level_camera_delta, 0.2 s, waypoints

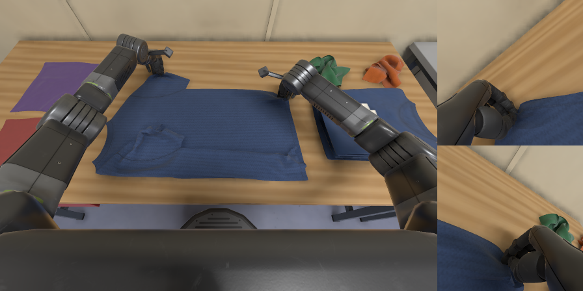R 245 558 512, 1 100 3, 33 -3 94, 0, tips 14 57 117, 22 50 124, 3 53 124, -12 49 122, -28 50 109. L -248 557 639, 0 100 4, 0 4 -100, 0, tips 16 -49 121, 21 -57 126, 5 -52 124, -12 -49 122, -28 -51 109. Base. Head 0 60. Camera 1374, 0 89 46, 100 0 0

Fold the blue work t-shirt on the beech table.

R500500499t506521486i497481490m501492496r500500500l500500500 L500501499500500500500t504471482i499526488m501508496r500500500l500500500 B500500500
